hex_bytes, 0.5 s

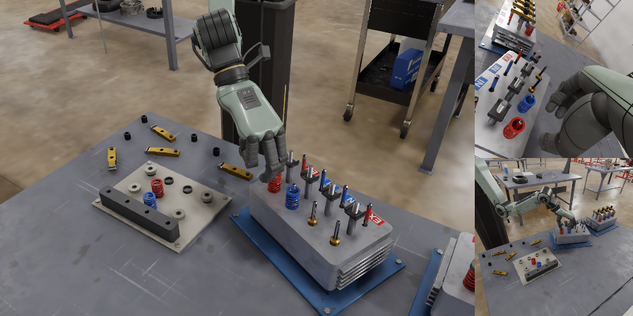R 42 509 642, 2 100 -4, 49 -5 -87, 36, tips 19 29 148, 31 83 150, 8 84 150, -13 48 80. Base. Camera 703, 0 61 79, 100 1 0

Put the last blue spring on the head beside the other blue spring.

4404079C68098114BEB0D800800800800800800800800800800800800800800800
